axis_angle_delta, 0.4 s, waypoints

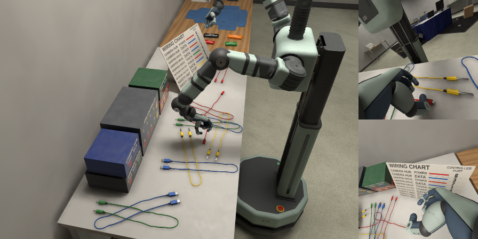R 477 -308 1148, -11 84 -53, 65 -34 -68, 14, tips 14 20 91, 14 58 92, 5 37 62, -8 34 56. L 400 281 870, -25 29 -92, 77 64 -1, 14, tips 14 -20 91, 14 -58 91, 6 -37 62, -8 -34 55. Base. Camera 280 1350 1867, 17 -74 -65, -98 -22 -1

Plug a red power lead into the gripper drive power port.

right position: 0.0 0.0 0.0; gripper: 1.4; thumb: 0.0 0.0 0.0; index: 0.0 0.0 0.0; middle: 0.0 0.0 0.1; ring: 0.0 0.0 0.0
left position: 2.2 -2.2 2.4; rotation: 0.05 0.06 1.00 27.8; gripper: 1.4; thumb: 0.0 0.0 0.0; index: 0.0 0.0 0.0; middle: 0.0 0.0 0.1; ring: 0.0 0.0 0.0
base: 0.0 0.0 0.0
